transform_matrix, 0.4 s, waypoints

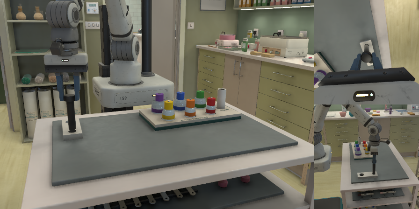R 498 -283 139, 0 0 -100, -22 -98 0, 31. Base. Camera 1320 -330 351, -89 35 -29, 36 93 1
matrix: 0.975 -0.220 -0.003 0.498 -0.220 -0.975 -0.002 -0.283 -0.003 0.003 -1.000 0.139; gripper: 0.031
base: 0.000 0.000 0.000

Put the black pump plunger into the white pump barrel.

matrix: 0.973 -0.230 -0.003 0.492 -0.230 -0.973 0.003 -0.216 -0.003 -0.002 -1.000 0.189; gripper: 0.023
base: 0.000 0.000 0.001
